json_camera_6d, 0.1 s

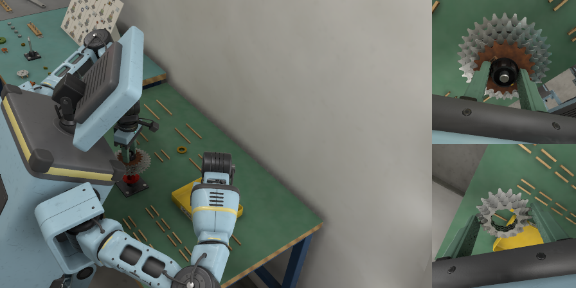R -17 213 1280, -9 76 64, -99 -15 5, 74. L -288 35 1546, -8 76 65, -31 60 -74, 39. Base. Camera 1192, 7 -76 -65
{"right": {"position": [-0.017, 0.213, 1.280], "rotation": [-0.136, 0.631, -0.764, -0.987, -0.153, 0.049], "gripper": 0.074}, "left": {"position": [-0.288, 0.035, 1.546], "rotation": [0.945, 0.266, -0.188, -0.315, 0.599, -0.737], "gripper": 0.039}, "base": [0.000, 0.000, 0.000]}

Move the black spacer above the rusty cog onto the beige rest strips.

{"right": {"position": [-0.017, 0.212, 1.280], "rotation": [-0.136, 0.631, -0.764, -0.987, -0.153, 0.049], "gripper": 0.063}, "left": {"position": [-0.289, 0.028, 1.541], "rotation": [0.945, 0.267, -0.187, -0.315, 0.599, -0.736], "gripper": 0.027}, "base": [0.000, 0.000, 0.000]}
